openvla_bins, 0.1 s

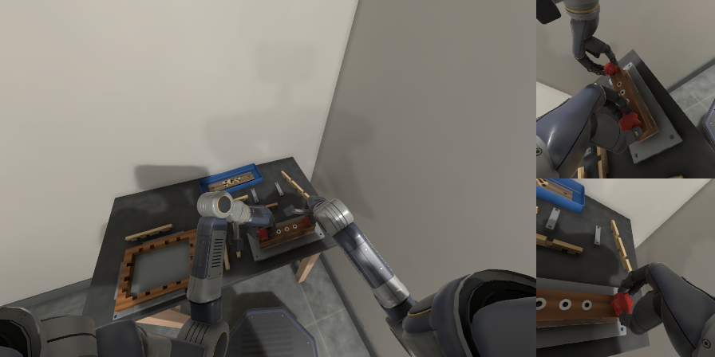R 151 143 653, -1 67 75, 12 -74 66, 26, tips 5 25 123, 25 65 125, 5 68 125, -10 43 56, -22 42 51. L -18 187 613, 0 67 74, -95 24 -21, 25, tips 26 -28 124, 24 -69 125, 3 -66 125, -10 -43 56, -22 -42 51. Base. Camera 673, 0 -67 -74

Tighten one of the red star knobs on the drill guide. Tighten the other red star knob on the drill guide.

128 128 128 127 129 128 30 128 128 128 128 128 128 128 129 129 128 128 128 128 128 128 128 128 128 128 128 129 27 128 128 128 128 128 128 128 128 128 128 128 128 128 128 128 128 128 128
